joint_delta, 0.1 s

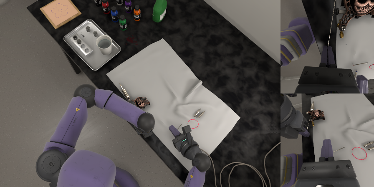R joints 50 19 -32 84 -97 68 -52, 454 19 59, 15 87 -47, 99 -17 0, 0. L joints 96 37 -99 106 80 -83 -37, 376 104 13, 3 8 -100, 96 -30 1, 1. Torso joints 233. Camera 222 -39 1034, 23 25 -94, 75 -67 1

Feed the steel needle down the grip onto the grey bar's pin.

R500500500500500500500501 L500501500499501500497510
